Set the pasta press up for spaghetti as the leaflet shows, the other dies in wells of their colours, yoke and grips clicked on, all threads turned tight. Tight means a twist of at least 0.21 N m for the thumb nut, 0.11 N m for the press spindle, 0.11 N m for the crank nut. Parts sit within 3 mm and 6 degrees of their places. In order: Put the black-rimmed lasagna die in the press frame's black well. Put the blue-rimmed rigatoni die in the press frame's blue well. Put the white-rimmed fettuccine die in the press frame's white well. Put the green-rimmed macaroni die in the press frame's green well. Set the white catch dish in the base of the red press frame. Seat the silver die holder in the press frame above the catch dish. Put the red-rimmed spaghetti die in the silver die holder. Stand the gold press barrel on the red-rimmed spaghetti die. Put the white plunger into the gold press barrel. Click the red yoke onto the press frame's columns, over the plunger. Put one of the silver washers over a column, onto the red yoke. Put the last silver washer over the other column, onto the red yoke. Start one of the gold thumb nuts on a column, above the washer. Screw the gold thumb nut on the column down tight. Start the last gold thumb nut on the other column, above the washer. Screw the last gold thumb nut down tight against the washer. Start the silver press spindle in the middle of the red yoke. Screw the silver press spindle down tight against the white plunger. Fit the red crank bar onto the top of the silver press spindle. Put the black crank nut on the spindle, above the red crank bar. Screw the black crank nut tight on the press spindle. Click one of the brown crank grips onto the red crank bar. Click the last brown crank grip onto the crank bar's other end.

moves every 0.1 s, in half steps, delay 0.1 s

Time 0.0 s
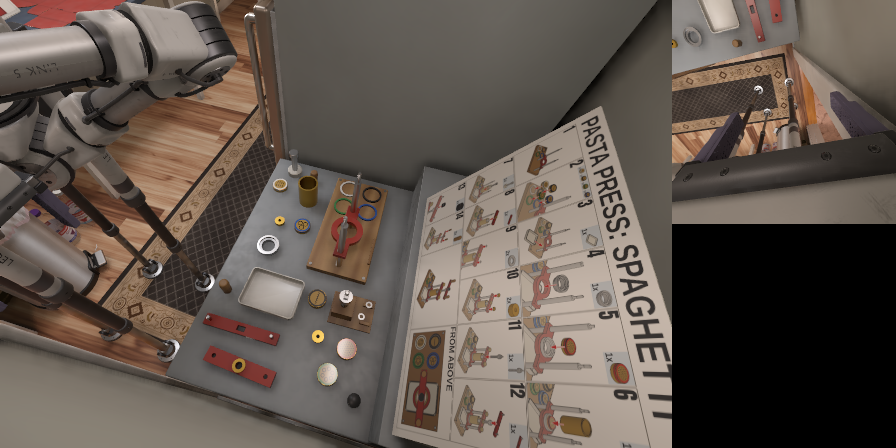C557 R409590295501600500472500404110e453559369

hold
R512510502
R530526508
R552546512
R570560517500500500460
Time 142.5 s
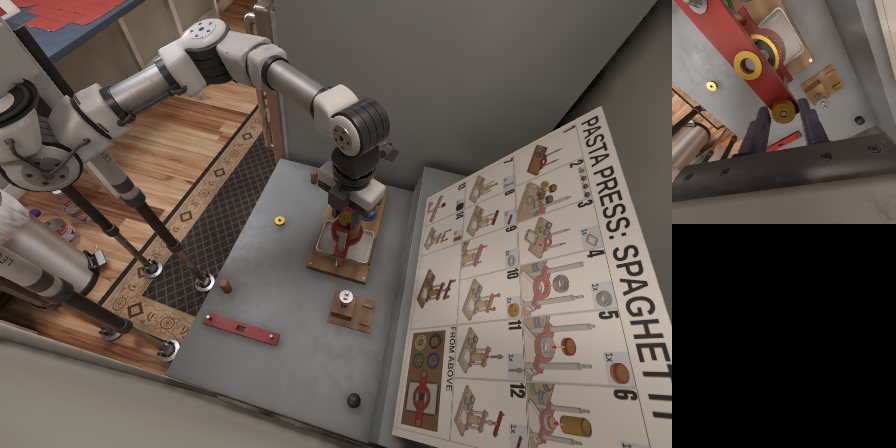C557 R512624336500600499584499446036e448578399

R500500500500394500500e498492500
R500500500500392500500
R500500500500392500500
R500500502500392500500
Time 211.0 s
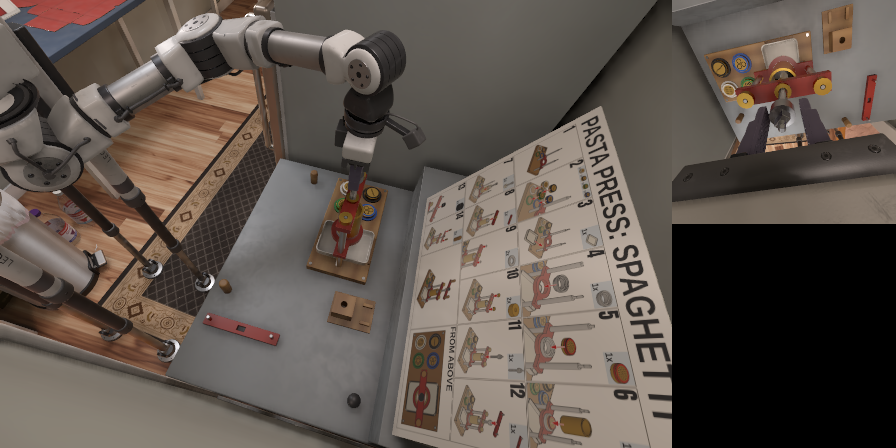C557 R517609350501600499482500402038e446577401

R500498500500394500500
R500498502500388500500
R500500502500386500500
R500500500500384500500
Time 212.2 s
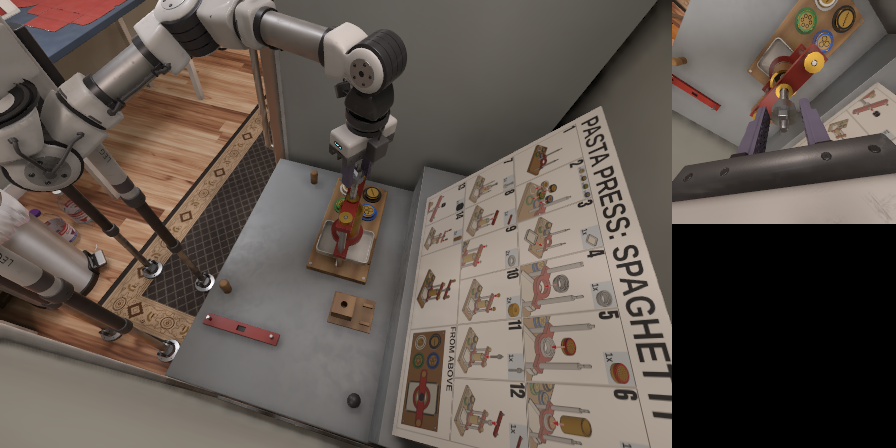C557 R517609350500600499571500571038e442565400

R500502500500384500500e500504502
R500500500500384500500e500504502
R500500500500386500500
R500498500500386500500e502502500
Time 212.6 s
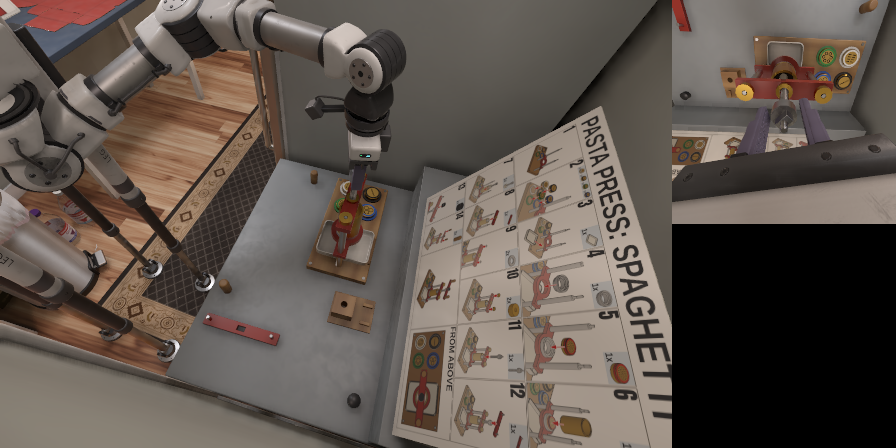C557 R517610350501600499491501600038e442566400

R500498500500384500500
R500502500500384500500e502502500
R500500500502384500500e502504500
R500500500500384500500
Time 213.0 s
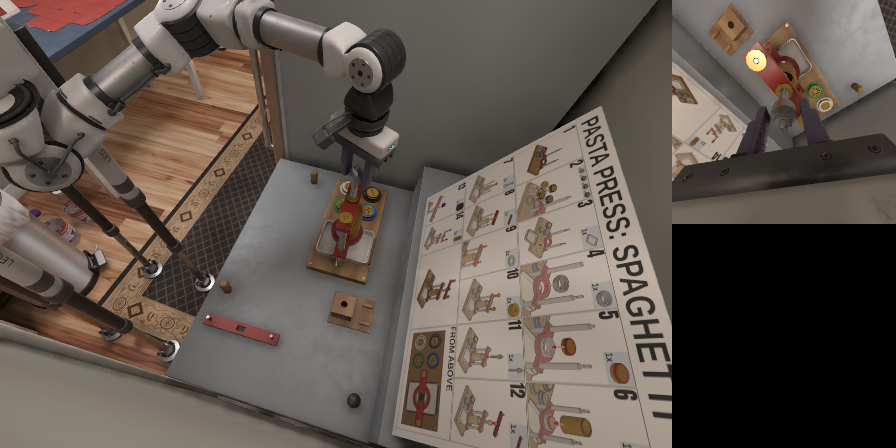C557 R517609350501600499418501557038e442565400

R500500500500384500500e502502500
R500500500500388500500
R502500500500398500500
R500498500500410500480
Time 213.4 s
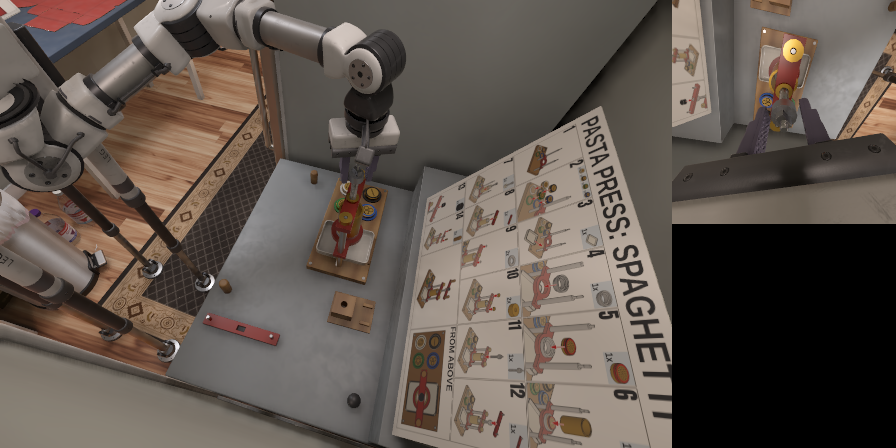C557 R517609350501600499403501476038e442565400

R498498500500432500500e496492498
R500500500500456500500
R502502500500478500500
hold
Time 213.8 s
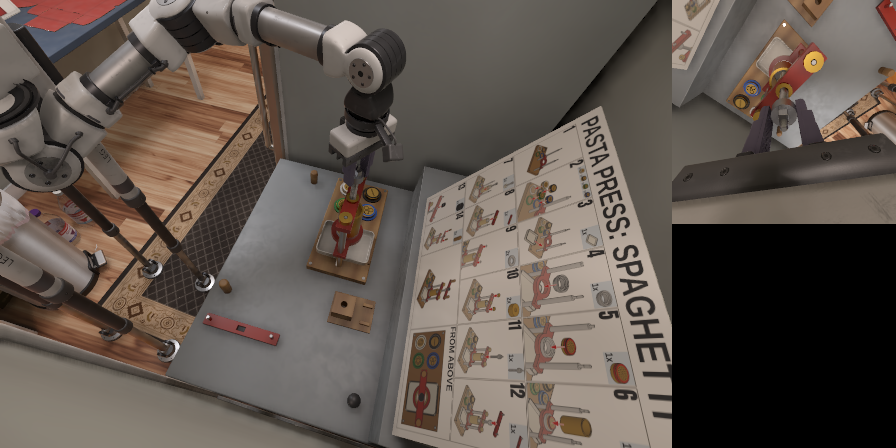C557 R517609350501600499423500437029e441563399

hold
hold
hold
R500502500500522500500
R500502500500546500500
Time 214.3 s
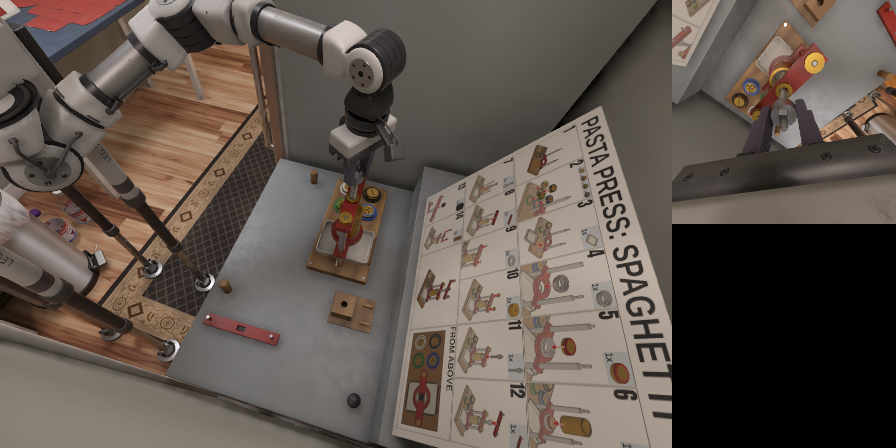C557 R517609350501600500422500437029e441563399

R500502500500570500500
R500502500500590500500
R500502500500604500500
R500502498500612500500
